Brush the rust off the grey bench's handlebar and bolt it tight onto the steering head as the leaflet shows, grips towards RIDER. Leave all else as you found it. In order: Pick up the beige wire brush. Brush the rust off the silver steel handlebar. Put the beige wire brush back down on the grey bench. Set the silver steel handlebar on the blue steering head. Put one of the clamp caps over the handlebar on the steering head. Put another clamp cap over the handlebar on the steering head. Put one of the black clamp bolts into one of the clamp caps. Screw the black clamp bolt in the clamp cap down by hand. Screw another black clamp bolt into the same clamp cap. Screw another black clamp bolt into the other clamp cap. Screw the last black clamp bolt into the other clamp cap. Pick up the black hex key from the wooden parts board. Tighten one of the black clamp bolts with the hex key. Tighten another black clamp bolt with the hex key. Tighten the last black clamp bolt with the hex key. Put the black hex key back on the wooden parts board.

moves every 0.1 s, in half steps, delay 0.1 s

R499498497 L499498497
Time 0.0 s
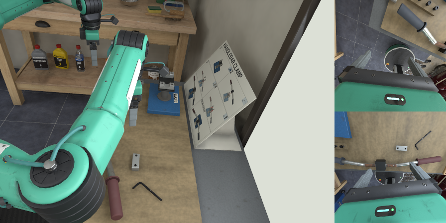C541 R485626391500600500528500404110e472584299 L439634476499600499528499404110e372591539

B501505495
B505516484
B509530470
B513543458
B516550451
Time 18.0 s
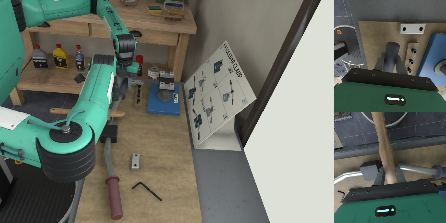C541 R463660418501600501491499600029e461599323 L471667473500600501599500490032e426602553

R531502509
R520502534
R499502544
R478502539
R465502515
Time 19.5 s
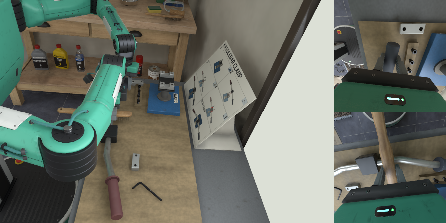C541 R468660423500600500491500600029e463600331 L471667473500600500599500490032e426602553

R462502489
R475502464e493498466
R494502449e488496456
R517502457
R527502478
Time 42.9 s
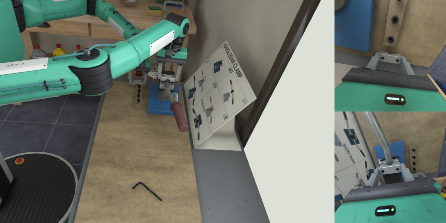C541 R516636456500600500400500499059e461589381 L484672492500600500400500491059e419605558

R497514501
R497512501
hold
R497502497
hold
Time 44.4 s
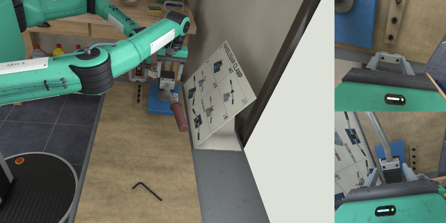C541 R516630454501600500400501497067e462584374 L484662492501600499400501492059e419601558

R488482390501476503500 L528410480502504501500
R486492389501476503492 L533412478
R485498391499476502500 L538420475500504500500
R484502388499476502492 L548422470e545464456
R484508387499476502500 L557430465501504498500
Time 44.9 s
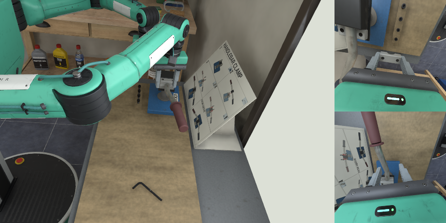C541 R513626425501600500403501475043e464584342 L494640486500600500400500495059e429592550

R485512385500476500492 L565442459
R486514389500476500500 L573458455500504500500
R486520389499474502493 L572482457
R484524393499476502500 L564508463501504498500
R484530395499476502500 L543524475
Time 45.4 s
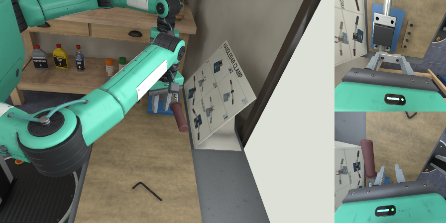C541 R509630395501600500412501453028e457589314 L513629475499600500400499498059e442588533

R485534397499476502500 L517526489
R487540398499476502500 L500520500
R487548404500476500500 L497508503
R487560411500476500497
R488572418499476502500e461530446
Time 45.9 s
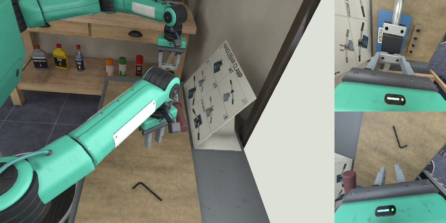C541 R506642368501600501425501434028e445597293 L517634473500600500400500499059e444590531

R490578433499478502500e470526460
R493578453498480499500e479532476
R495566473498484499500e486530485
R497540490 Le501496496
R498520499
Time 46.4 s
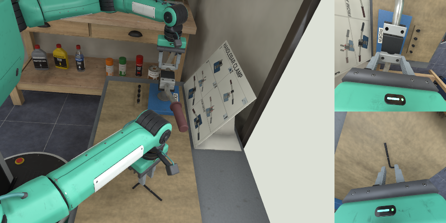C541 R504662354500600500438500422025e439603286 L517635473500600500400500499059e444590531

hold
hold
hold
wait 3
R499498504 L496498501
hold
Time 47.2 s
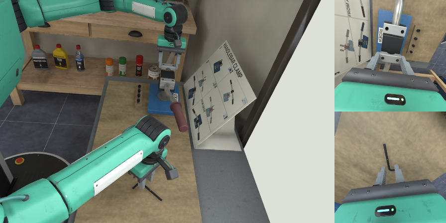C541 R504663354500600500437500422025e440603286 L517634473500600500400500499059e444589532

hold
hold
L499498516
L498502531
L496512524
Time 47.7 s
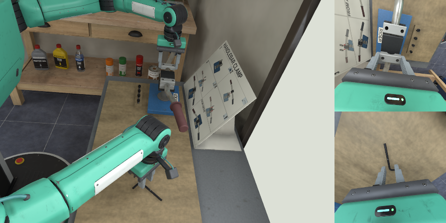C541 R504664354500600500437500422025e440603286 L517634475500600500400500499059e443589533

L497522508
R498498499 L499524497
L498522495
L497516497
L498512499
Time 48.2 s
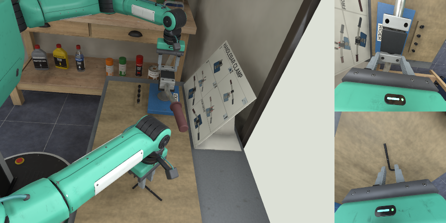C541 R504664354500600500437500422025e440603286 L516640477500600500400500499059e442592534

hold
hold
hold
L496504501502500501515
hold
hold
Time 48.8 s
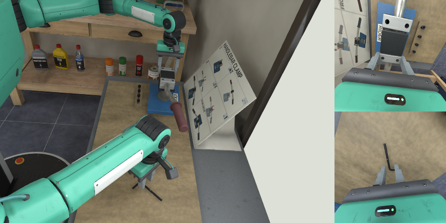C541 R504663354500600500437500422025e440603286 L516642477500600500400500499073e443593534

hold
L497478501
L497446501
L486432491498506499487
L465440473500518500500e499470496
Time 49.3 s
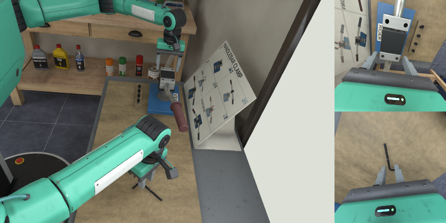C541 R504664354500600500437500422025e440603286 L516635476500600500400500500074e442589534

L448464461502528501473e498482499
L439484451500534500500e497494503
L436506448500534500486e499504502
L435522450500534500500e503510499
L440538454499534502493
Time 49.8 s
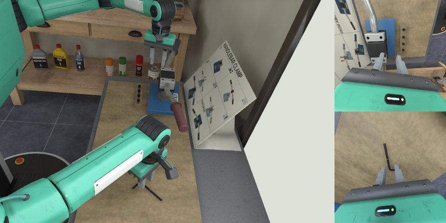C541 R504663354500600500437500422025e440603286 L502630465501600501404501527032e441587535

L446550460499534502500
L455560465499534502500
L463570472500534500500
L473574480500530500500
L483572488500522500500e503534499
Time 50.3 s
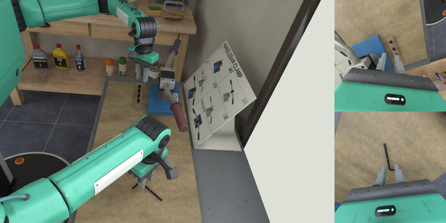C541 R504663354500600500437500422025e440603286 L489646455500600501417500556025e442596535

L490558492500514500500e503526497
L494538498e501520496
L497520501e500514500
Le500506500
hold
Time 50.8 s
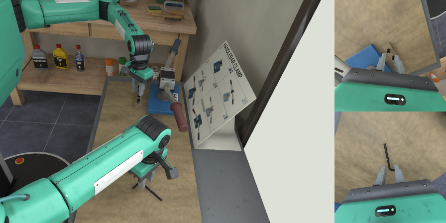C541 R504663354500600500437500422025e440603286 L488658454500600501423500563025e442600535

hold
hold
hold
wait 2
L502516494497500501500
L506532489
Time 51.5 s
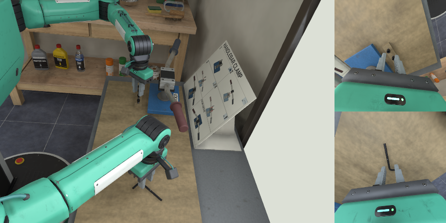C541 R504663354500600500437500422025e440603286 L488659453500600500423500563025e442601535

L505532493
L501522498
L497520501
L497518501
L497510501
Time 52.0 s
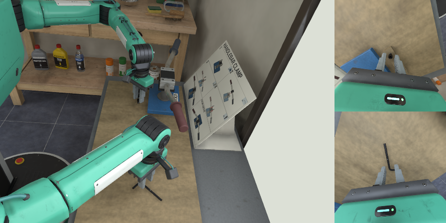C541 R504663354500600500437500422025e440603286 L489666452500600500423500563025e443605533

hold
hold
L499498502500500500475
hold
hold
hold
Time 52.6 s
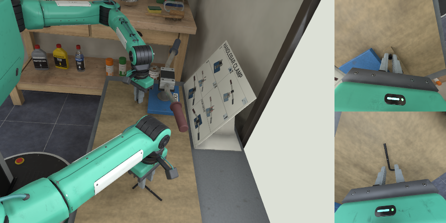C541 R504664354500600500437500422025e440603286 L489667452499600500423500563012e443605533

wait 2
L498474499
L498446499e503474499
L506420500500490500500e505458498
Re503506503 L515408501500482500500e508456490
L525400502500478500500e510454482
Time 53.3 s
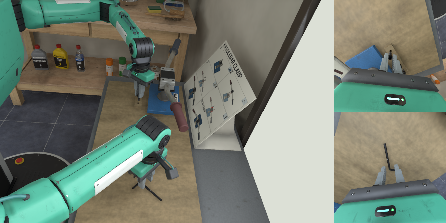C541 R504664354500600500437500422025e440603286 L490654452500600499419500559012e443598533

L535400504500476500500e512454477
L548402502500476500500e515452469
L559410501501476498500
L571426503501476498500
L583442506501476498500
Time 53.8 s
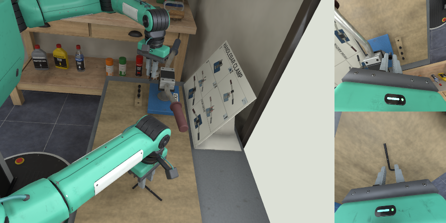C541 R504663354500600500437500422025e440603286 L503629452500600500408500540012e447585524

L585474506501478498500
L575504505501480498500
L544520502501488498500
L514520503
hold
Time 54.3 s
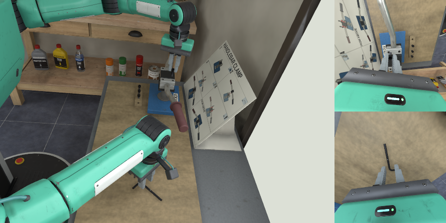C541 R504664354500600500437500422025e440603286 L521626453500600500403500524012e452585515

hold
L497500501
hold
hold
hold
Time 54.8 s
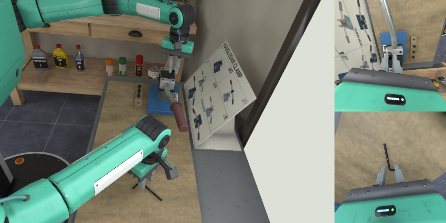C541 R504664354500600500437500422025e440603286 L521627453500600500403500525012e452586515

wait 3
L501506509
L505512515e500502500
L504514512
L500512506
L497512503
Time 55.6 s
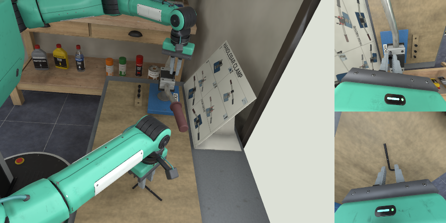C541 R504664354500600500437500422025e440603286 L522631455500600500403500525012e451586516

L497512501
L497508501
hold
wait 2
L497508501
L497516501
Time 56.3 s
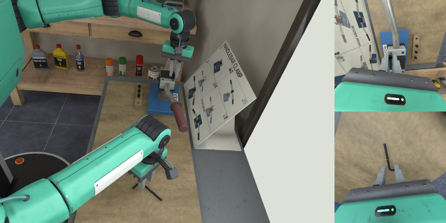C541 R504663354500600500437500422025e440603286 L522633455500600500403500525012e451588516

L497518501
L497516501
L497510501
hold
hold
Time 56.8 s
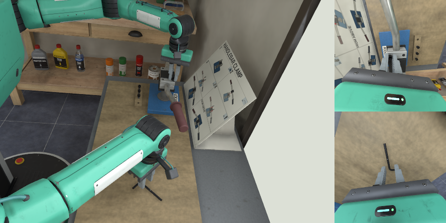C541 R504663354500600500437500422025e440603286 L522637455500600500403500525012e452590517

L499500502500500500510
L499500502500500500504
hold
hold
hold
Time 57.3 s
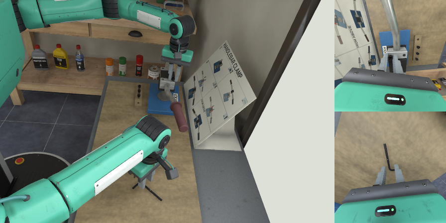C541 R504664354500600500437500422025e440603286 L522637455500600500403500525016e452590516

L495500507
L495502509
L489502494
L486500474
L495498473
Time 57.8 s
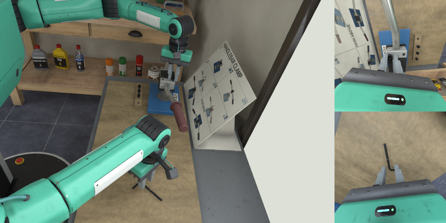C541 R504664354500600500437500422025e440603286 L521638455500600500403500524017e452590517

L506496489
L514496520
L511498540
L503498539
L490500518e493494514
